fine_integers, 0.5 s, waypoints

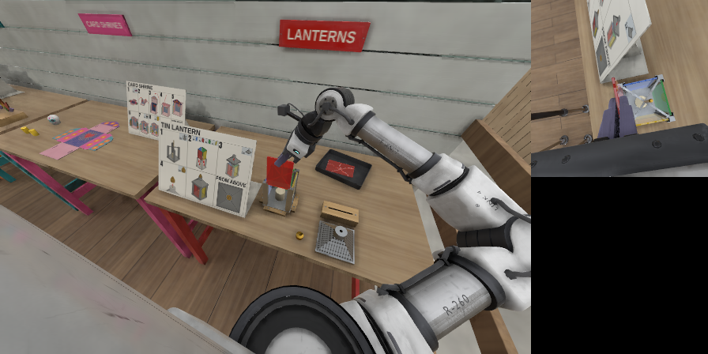R 645 161 1051, -3 50 -86, 100 7 0, 3. Base. Camera 244 33 1406, 64 28 -71, 40 -92 0
64493,16066,105139,-18451,-19897,-5020,336,0,0,0

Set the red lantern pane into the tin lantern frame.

64519,16064,98528,-18451,-19892,-5022,0,-26,13,-4
